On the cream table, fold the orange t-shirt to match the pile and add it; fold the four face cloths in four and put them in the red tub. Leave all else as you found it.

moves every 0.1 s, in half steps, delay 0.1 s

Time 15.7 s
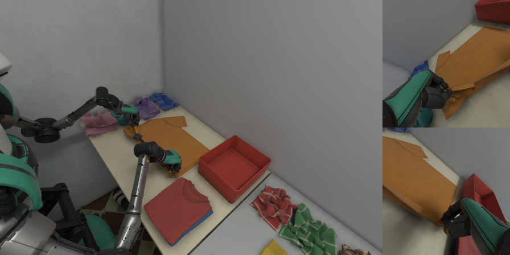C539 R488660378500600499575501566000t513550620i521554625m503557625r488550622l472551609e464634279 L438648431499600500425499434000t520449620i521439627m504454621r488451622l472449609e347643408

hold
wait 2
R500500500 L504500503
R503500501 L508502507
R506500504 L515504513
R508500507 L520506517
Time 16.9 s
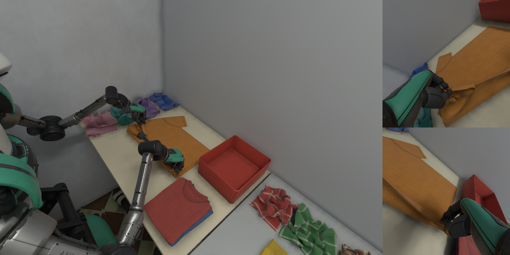C539 R491661381500600499575501566000t513550620i521554625m503557625r488550622l472551609e465634282 L446650438499600500425499434000t520449620i521439627m504454621r488451622l472449609e354641410

R511504508 L525512523
R510504506 L524514522
R508504507 L523516520
R506508508 L521522519
R508510507 L519528520
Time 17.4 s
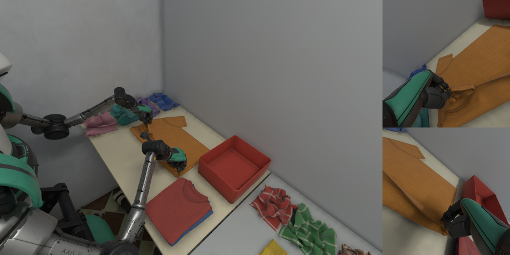C539 R494663383500600500575500566000t513550620i521554625m503557625r488550622l472551609e465634284 L453655444499600500425499434000t520449620i521439627m504454621r488451622l472449609e358639410

R508510507 L521530519
R507510505 L520530517
R507510505 L519528515
R506508504 L513526513
R504506503 L510518511
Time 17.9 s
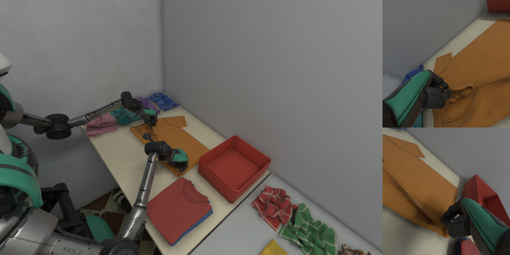C539 R496665385500600500575500566000t513550620i521554625m503557625r488550622l472551609e464634286 L457662448499600500425499434000t520449620i521439627m504454621r488451622l472449609e361638410

R501504502 L505512506
L504504503
hold
R500498500
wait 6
R499502498 L499502498
L498506496499498498500
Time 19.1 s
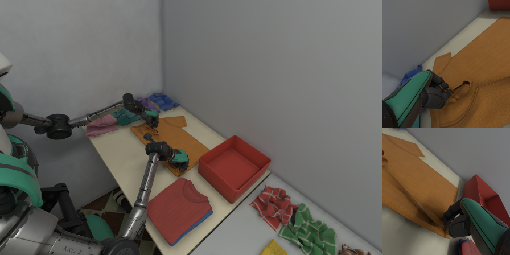C539 R496666385500600500575500566000t513550620i521554625m503557625r488550622l472551609e464634286 L458664449499600500425500434000t520449620i521439627m504454621r488451622l472449609e361638410

R496504497 L497510495
R497504499t507526484 L496510496
R497504499498498501500t506518491i498484493m501490496r500501500l500502500
R500502500t503500500i499495498m501496498r500506500l499506500 L500502500
R503500501500500500500t503487504i501503500m501500500r500508500l500508500 Lt499482490i499523491m500499501r499498500l500498500
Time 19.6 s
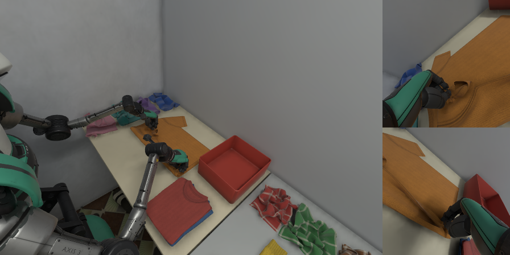C539 R495667385500600500575500566000t511550620i519554625m503558626r488550622l472552609e464635286 L458666448500600500425500434000t520449620i521439627m504454621r488451622l472449609e360639409

Rt505486505i503503500 L504500503t496500500i500513496m500493503r499495500l500494500
R504498503t505480505i501508500m501504499r500508500l501507500 Lt495516504i501501498m500485504r500492500l500491500
R504498503t502491502i500504500m500502500r500503500l500504500 L504500503t495515504i501505498m500488504l500494500
R504498504t500492500i500507500m500507500r500507500l500508500 L504500504t494521504i500499498m500484504r500491500l500492500
R504500504t499500499i500501500m500502500r500502500l500503500 L505500506t497510502i500499500m500495502r500496500l500496500
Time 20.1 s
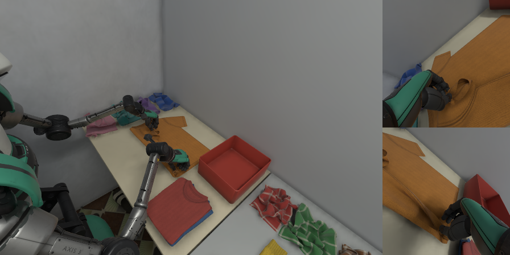C539 R496667385500600500575500566014t516531625i521561625m504560625r488561622l472562609e464634286 L458666449500600500425500434006t516462624i521442625m504442625r488443621l472441609e361639409

R505500506t499495500i500506500m500507500r500507500l500507500 L507500505t500508500i500493500m500493500r500492500l500492500
R507500505t499499500i500502500m500502500r500502500l500502500 L507498505t501500499i500497500m500500499r500497500l500497500
R507498505t500494500i500506500m500506500r500506500l500506500 L508498507t501505499i500493500m500495499r500493500l500492500
R507500505t500498500i500502500m500502500r500502500l500501500 L508498507t500501500i500498500m500499500r500498500l500497500
R508500507t500496500i500504500m500504500r500504500l500504500 L509500509t500507500i500493500m500493500r500493500l500493500
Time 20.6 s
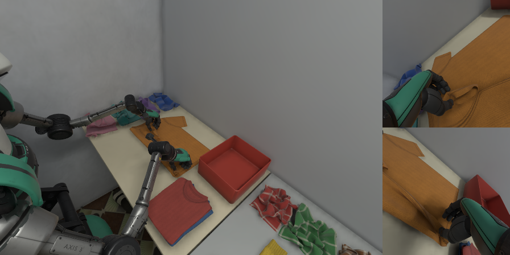C539 R498667387500600500575500566026t515527624i521567625m504567625r488568622l472570609e465634288 L460666450500600500425500434023t515472624i521434625m504434625r487434621l472432609e363638410

R510498511i500502500m500502500r500502500l500502500 L513498512t500503500i500497500m500497500r500497500l500498500
R513496513t500497500i500503500m500502500r500502500l500503500 L517496516t500505500i500494500m500495500r500495500l500495500
R515496517 L521496519t500502500i500498500m500498500r500498500l500498500
R515496517i500501500m500501500r500501500 L520496517t500503500i500497500m500497500r500497500l500497500
R514492515 L519492515l500498500
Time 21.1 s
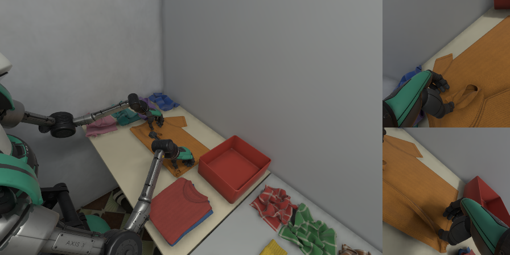C539 R501666390500600500575500566032t515523624i521571625m504570625r488571622l472573609e465633292 L464665454500600500425500434034t515478624i521428625m504428625r487428622l472426609e368635411

R512484516 L516484514
R512472519 L513474513e510478520
R512458521 L511458513e505472529
R511446521 L509450513e506470526
R508440521 L508442512
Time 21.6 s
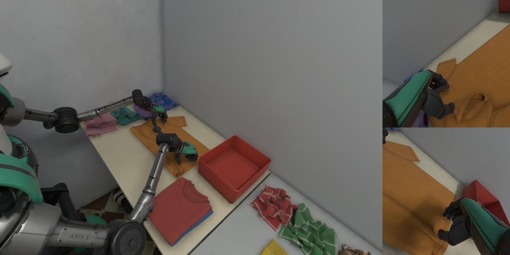C539 R504660395500600500575500566033t515523624i521571625m504571625r488571622l472573609e467630298 L468659457500600500425500434037t515479624i521427625m504427625r487426622l472425609e371629415

R507442519 L507446510
R505454515 L505454506
R503468510 L504468504
R502484504 L501484502
hold
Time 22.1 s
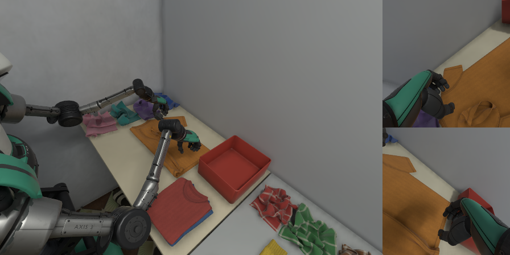C539 R506649398500600500575500566033t515523624i521571625m504571625r488571622l472573609e469626303 L469648459500600500425500434037t515479624i521427625m504427625r487426622l472425609e374624417

R500498500
hold
hold
R494502492t500503500m500499500r500499500l500499500 L493502490t500498500r500502500l500502500
R489506483t501509498i500496499m500498499r500495500l500495500 L487504478t501490499i500504500m500502500r500505500l500505500
R482510469t500505500i500496500m500495500e503508465 L476510461t500495500m500505500
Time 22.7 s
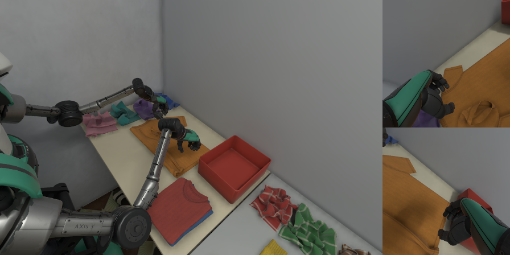C539 R505649397500600500575500566029t515526624i521570625m504570625r488570622l472572609e469627302 L468649458500600500425500434034t515477624i521428625m504427625r487428622l472427609e372626417

R475514459t500504500i500496500m500495500r500495500l501495500 L468516449500502500500t500497500i500506500m500507500r500505500l500505500
R468518453i500497501r500495500l501495500 L460522442t500498501m500505500r500505500l500505500
R467522452t500503500i500496500m500495500r500495500l500495500 L459522440i500506500m500505500r500505500l500505500
R470522457t500503500i500496500m500495500r500495500l500495500 L463524447500500500500t500497500m500505500r500505500l500506500
R472524462t500503500i500495500m500495500r500496500l500496500 L467526456t500495500i500504500m500505500r500505500l500506500
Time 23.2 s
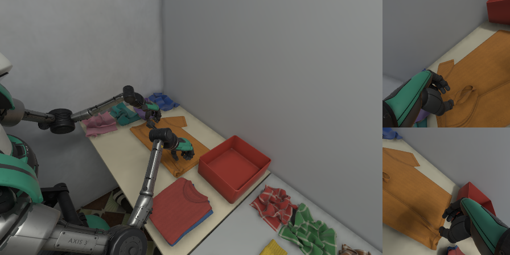C539 R498653386500600500575500566017t515531624i521564625m504562625r488562622l472564609e468631289 L459653444501600500425501434020t515471625i521436625m504436625r487436622l472435609e362636413

R477528471t500503500i500495500m500496500 L471532468i500504500m500505500r500505500
R482534478t500504500i500495500m500496500r500497500l500497500 L475536477t500496500i500504500m500505500r500504500l501503500
R485538483t500503500i500498500m500499500 L480540483t500496500i500504500
R486540485t500509498i500495499m500497499 L483542484t500493498i500503499m500502499r500502500l500502500
R487536488t500501500i500498500m500499500 L486538489t501482494i500508497m500504498l500501500
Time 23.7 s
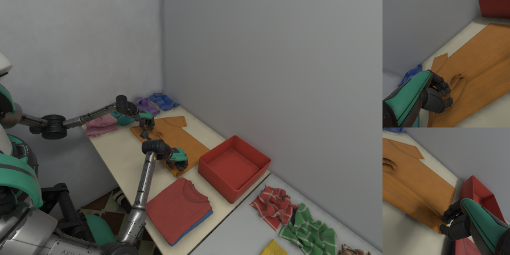C539 R493662381500600500575500566006t515537624i521558625m504558625r488558622l472560609e465634282 L453663438501600500425501434007t515464624i521442625m504442625r487442622l473440609e354641410

R491530491t500504499i500497499m500498500 L492530493t500498499i500501500m500501500
R499520498t501510497i499494498m500497499 L501518502t501493497i500504499m500503499
R506512504t500498501i500501500m500501500 L508512507t501494498i499504499
R510508511m500501500 L516506514t502486494i499508497m500504498
R513506512m500502501 L522504518t501490496i499506498m500502499
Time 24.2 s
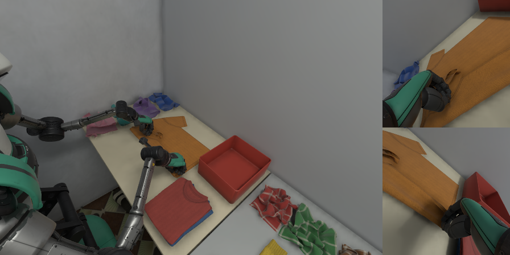C539 R493667380500600500575500566002t515539624i521556625m504556625r488557622l472559609e463635281 L454668439501600500425500434000t516454621i521445624m504446623r487443622l472440609e353642409

R513504512 L523502520t500507503i500498501m500497502r500502500l500502500
R512502510 L520502517t500501501i500502500m500499501r500505500l500505500
R510502511 L520500517t500509504i501499501m500497502r500499500l500499500
R509500509 L518500518t500506502r500498500l500498500
R509500509 L520498517
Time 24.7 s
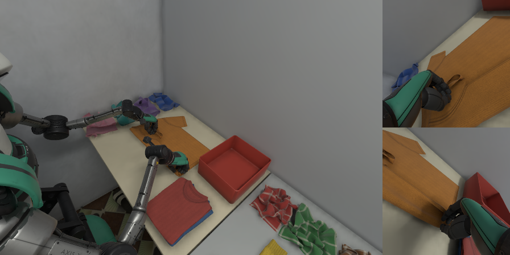C539 R496668383500600500575500566005t515537624i521557625m504557625r488557622l472559609e464635284 L459668443500600500425500434002t515461624i521444625m504444625r487444622l472441609e359639410

R511500508 L520500517
R512500510 L520500517t500501500
R512500510 L520500517
R510500511 L520500517
R510500511 L520498517
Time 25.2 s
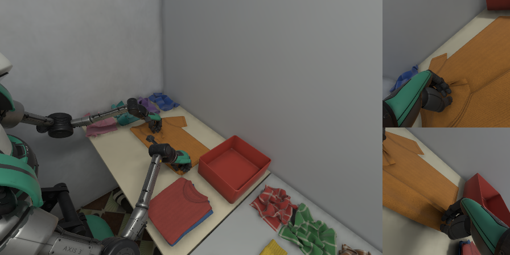C539 R499668386500600500575500566005t515536625i521557625m504557625r488557622l472559609e464635287 L464668448500600500425500434005t515463624i521443625m504443625r487443622l472441609e364636411

R510500511 L517500516
R512500510 L517498516
R512500510 L518500513
R513500512 L518498513
R513500512 L516500514e514482511
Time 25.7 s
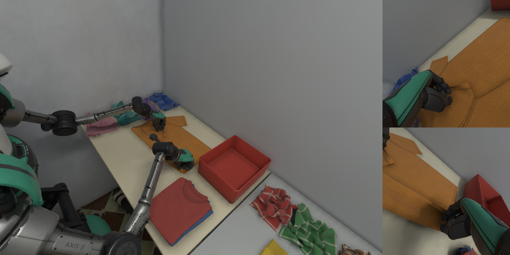C539 R502668388500600500575500566005t515536625i521557625m504557625r488557622l472559609e465634290 L469668451500600500425500434005t515463624i521443625m504443625r487443622l472441609e369633411

R512498514t500498500i500502500m500502500r500502500l500502500 L514496515t500502500i500498500m500498500r500498500l500498500e512478516
R513486518 L514486515e513478513
R514472524t500498500i500503500m500503500r500503500l500503500 L514472515t500502500i500497500m500497500r500498500l500498500
R513456527t500496500i500505501m500504500r500504500l500504500 L514456515t500504500i500495500m500495500r500495500l500496500
R512446530t500498500i500503501m500502500r500502500l500503500 L511446517t500502500i500498500m500498500r500498500l500498500
